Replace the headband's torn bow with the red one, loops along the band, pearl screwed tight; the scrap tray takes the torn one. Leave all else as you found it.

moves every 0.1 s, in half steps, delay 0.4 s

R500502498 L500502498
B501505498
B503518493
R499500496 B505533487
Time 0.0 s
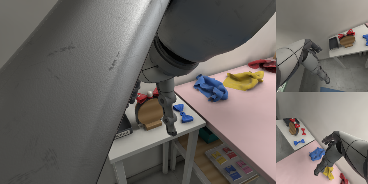C534 R597539382500600500430500572104t509490633i525612635m507613635r489613631e690526389 L500556312500600500570500428104t509510633i525388635m506387635r489387631e479537222

R492498490 B507545483
B508550482
B508547483
B506537486
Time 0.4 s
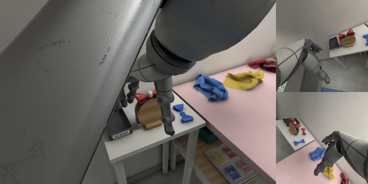C534 R594539378500600499432500573104t509490633i525612635m507613635r489613631e687526384 L495556311500600499568500427104t509510633i525388635m506387635r489387631e473537221

B503521492
B504510495
B509511492
L504500501 B517521485
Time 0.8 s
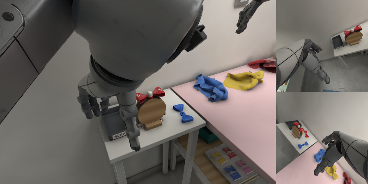C534 R583538368501600500435500576104t509490633i525612635m507613635r489613631e678526370 L481557306501600500565500424104t509510633i525388635m506387635r489387631e456537218

B526531479
B534540473
B538546469
B541549466
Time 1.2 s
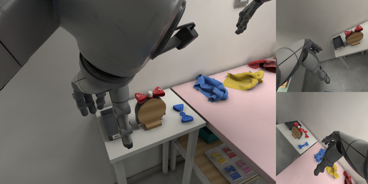C534 R584539370499600500437500578104t509490633i525612635m507613635r489613631e674526367 L480556309499600500563500422104t509510633i525388635m506387635r489387631e449537221

B541548466
B540546467
B535542470
B529535475
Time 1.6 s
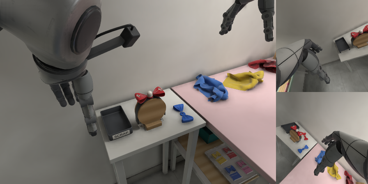C534 R570539371500600500444500583104t509490633i525612635m507613635r489613631e662526362 L461557320500600500556500417104t509510633i525388635m506387635r489387631e425537235

B520526482
B511515490
hold
hold
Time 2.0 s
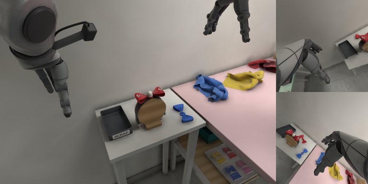C534 R559540377500600499452501588104t509490633i525612635m507613635r489613631e650525357 L446557336500600499548499412104t509510633i525388635m506387635r489387631e403537250

hold
hold
hold
hold
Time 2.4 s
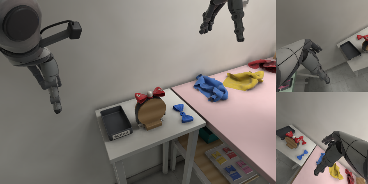C534 R558538374500600500453500588104t509490633i525612635m507613635r489613631e647524356 L445556335500600500547500412104t509510633i525388635m506387635r489387631e398536251

hold
hold
hold
hold
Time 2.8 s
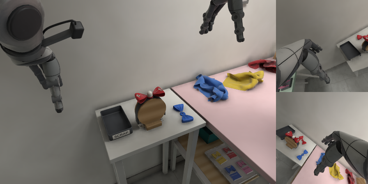C534 R557539375500600500453500588104t509490633i525612635m507613635r489613631e646524357 L444557336500600500547500412104t509510633i525388635m506387635r489387631e398537251

hold
R499500496r500499500 L499502496
Rr499481501
Rr499449488
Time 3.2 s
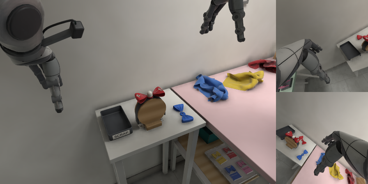C534 R558539375500600500453500588104t509490633i525612635m507613635r489613631e647524356 L444556336500600500547500412104t509510633i525388635m506387635r489387631e398537251

Ri501500500r500434456
Rr501455445
Rr502483459
Rr501499481
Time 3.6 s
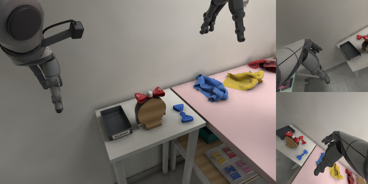C534 R558539375500600500453500588104t509490633i525612635m507613635r488589631e647525356 L444556335500600500547500412104t509510633i525388635m506387635r489387631e398537251

Rr501500493
hold
Li499500500m500505500r500501500
Li496500500m499530495r499519501
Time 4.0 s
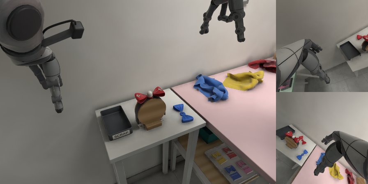C534 R558539375500600500453500588104t509490633i526612635m507613635r489543575e647525356 L444556335500600500547500412104t509510633i525388635m506387635r489387631e398537251

Li494500500m499557473r499551488
Li493500500m500555455r500566456
Lm501531454r501545445
Lr502517459
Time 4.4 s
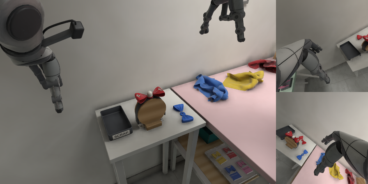C534 R558539375500600500453500588104t509490633i526612635m507613635r490543572e647525356 L444556335500600500547500412096t509510633i522387635m506408633r488399632e398537251

Lm501502490r501501481
Lm500501496r501500493
hold
hold
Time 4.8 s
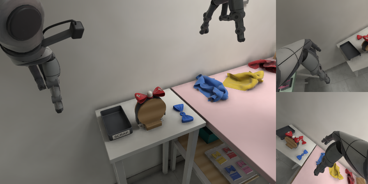C534 R558539375500600500453500588104t509490633i526612635m507613635r490543572e647525356 L444556335500600500547500412074t509510633i517388634m507452583r489457577e398537251

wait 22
R493504496500512500500t500503501i500498501m500499500 L507514487500502500500t501497501i500506502
R484508496500526500500t501507501i500495501m500495500 L516530475500504500500t501493501i500510502
R474516496500546500500t502510501i500491501m500492500e458486523 L526550461500508500500t502490501i500512501
R464522497500564498500t502510500i500492499m500490500e443462521 L534562453500510498500t502490500i500511500
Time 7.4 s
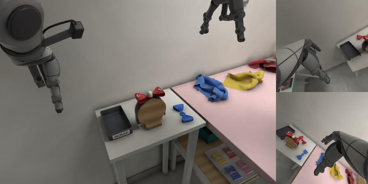C534 R558539375500600500453500588104t509490633i526612635m507613635r490543572e647525356 L444556335500600500547500412073t509510633i517388634m507453580r490457572e398537251

R460526497502576499500t501509499i500497498m500489500e428446518 L533556458500508498500t502491500i500509498
R457526498502582499500t501509500m500489500e419436512 L522538468500506498500t502491497i500509494
R457528498500584500500t502509500i500497499m500489500e412432506 L512520482t502490494i499509491
R457528498500584500500t502510500i500493500m500489500e408434499 Lt503490491i500509490
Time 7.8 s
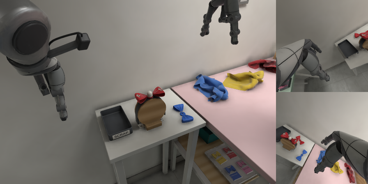C534 R555541376500600499476501597089t510499634i525602638m507606635r490543572e638519360 L449564330499600500543500410058t510501634i517400636m507453580r490457572e397540248

R457530500502584499500t502510500i500490500m500489500e404440496 Lt502490491i500509494
R459528500502582499500t502510500i500490500m500489500e403450491 Lt502491494i501510497
R459528499500582500500t501509500i500490500m500489500e406460490 Lt502491497i500504499
R459528499500584500500t501509500i500489500m500490500e406470490 Li500503500
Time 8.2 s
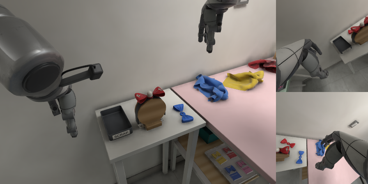C534 R545548376500600499541501591065t512512634i525597635m507590635r490543572e618504361 L453571325500600500540500408036t513487628i516415626m507453580r490457572e396542246

R459528499500584500500t501509500i500489500m500495500e407472484 Lt499503503i501503499r500500499
R459528500502582500500t501507500i500489500m500495500e407472478 Lt499496502i502513496m500500498r500500497
R459528500502582500500t500502500i500495500m500496500e409480476 Lt499504499i500501500m500499500r499500500
R459528500502584500500t500502500i500494500e419506495 Lt500500497m500500501
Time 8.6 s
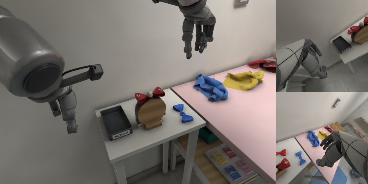C534 R537553377500600499586500552040t514523634i525583636m506576635r490543572e598493358 L453571325500600500540500408022t515476622i517422624m507453580r490457572e396542247

R459528500500584502500t500507498i500496499m500496498r500500498e436534518 Lt500501498r500500501
R461530501500582502500t500499500i500498500m500499500r500500499e453550532 Lt500497499i500501500
R461532499500582502500t500502500i500498500m500499500e466560539 Lt501488498i502510497m500500498r500500498
R461532499500582502500t500509498i499494499m500495499r499501498e478564542 Lt500499500i500499500m500499500r500500501
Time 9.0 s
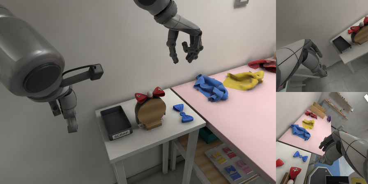C534 R529558377501600500600499501027t515529634i525574636m506571635r490543572e579488352 L453571325500600500540500408020t515477623i518428622m507453579r489457571e396542247

R461530499500582502500t499500500i500499500m501500500r500500501 Lt500500501m500500501r500500501
R461530499500582502500i500502500m500502501r500500501 Lm500500501r500500501
R462534497500582502500m500504501
R462538497499582504500
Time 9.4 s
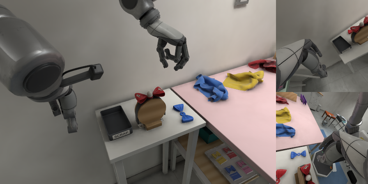C534 R521564378501600501583500444022t515532634i525570635m506569635r490543571e572496357 L453571325500600500540500408013t516471621i518431622m507453579r489457570e396542247

R463542499499580504500e524554537
R467544498499574504500e532558540
R476538498499556504500e530556536
R484528496500536502500e521542525
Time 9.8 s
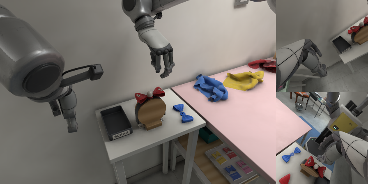C534 R511571379501600501530500404023t515531634i525570635m507570635r489543571e572503362 L453571325500600500540500408019t516474623i517424623m507453580r489457572e396542247

R493514494500518502500
R497506493
hold
hold
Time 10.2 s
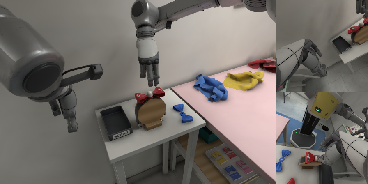C534 R506579379501600500488500401023t515531634i525571635m507571635r489543571e578509367 L453571325500600500540500408019t516474623i517424623m507453580r489457572e396542246

hold
hold
hold
R499502494 L497502493
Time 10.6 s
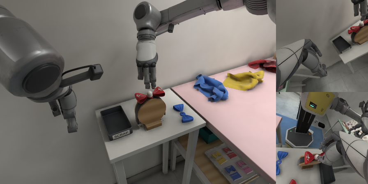C534 R505579379501600500485500401023t515531634i525571635m507571635r489543571e579510367 L453571325500600500540500408019t516474623i517424623m507453580r489457572e396542246

hold
R499500494
hold
hold
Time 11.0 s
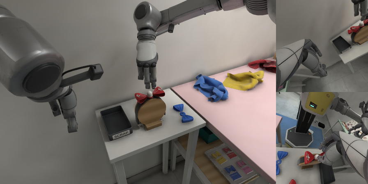C534 R505579379500600500485500401023t515531634i525571635m507571635r489543571e580510367 L453571325500600500540500408019t516474623i517424623m507453580r489457572e396542246

R497512495502500500500
R493524496
R490536498
R490542498
R495534497
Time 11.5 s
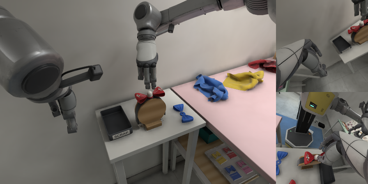C534 R505580379500600500485500401023t515531634i525571635m507571635r489543571e580510368 L453571325500600500540500408019t516474623i517424623m507453580r489457572e396542246

R497520495
hold
hold
Rt500501500i500499500m500499500
